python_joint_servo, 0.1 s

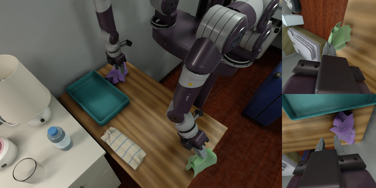R joints 17 42 10 129 -23 5 5, 306 -272 130, -11 0 -99, 1 -100 0, 33. L joints -5 41 35 93 -67 42 64, 404 298 130, -5 62 -78, -9 -78 -62, 3. Torso joints 814. Base. Camera 706 275 790, -43 -42 -80, -68 73 -2
right.servo_j([0.299, 0.737, 0.181, 2.252, -0.399, 0.080, 0.093])
right.gripper.move(0.033)
left.servo_j([-0.081, 0.710, 0.613, 1.615, -1.178, 0.728, 1.118])
left.gripper.move(0.003)
torso.move(0.814)
base.move(0.000, 0.000, 0.000)

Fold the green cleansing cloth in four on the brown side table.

right.servo_j([0.300, 0.737, 0.182, 2.252, -0.400, 0.080, 0.094])
left.servo_j([-0.132, 0.758, 0.620, 1.578, -1.158, 0.729, 1.146])
left.gripper.move(0.000)
